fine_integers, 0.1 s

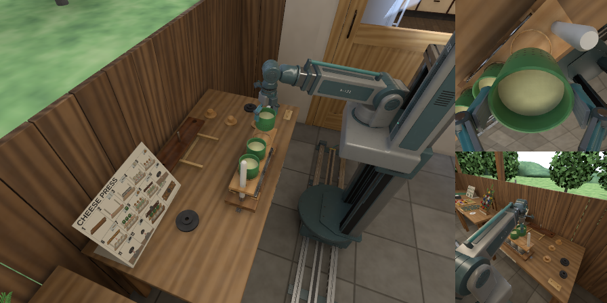R 499 154 297, -1 0 -100, -65 -76 0, 89. Base. Camera 339 1064 1030, 25 -64 -73, -94 -35 -1
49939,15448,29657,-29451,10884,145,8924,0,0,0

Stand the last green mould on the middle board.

50563,14734,23757,-29466,10889,10,7940,2,5,1
